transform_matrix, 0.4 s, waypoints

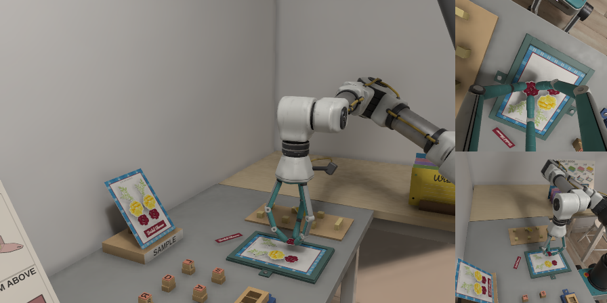R 521 29 39, 1 0 -100, -3 100 0, 20, tips 0 -16 198, 14 8 198, -15 7 199. Base. Camera 164 818 464, 55 -80 -24, -83 -56 -1
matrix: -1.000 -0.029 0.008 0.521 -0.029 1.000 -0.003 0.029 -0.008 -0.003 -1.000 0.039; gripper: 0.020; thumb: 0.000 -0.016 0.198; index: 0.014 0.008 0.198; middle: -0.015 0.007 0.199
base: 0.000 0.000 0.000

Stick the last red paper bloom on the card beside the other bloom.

matrix: -0.996 0.093 -0.001 0.505 0.093 0.996 0.003 0.031 0.001 0.002 -1.000 0.034; gripper: 0.005; thumb: 0.000 -0.015 0.198; index: 0.010 0.006 0.197; middle: -0.011 0.007 0.197
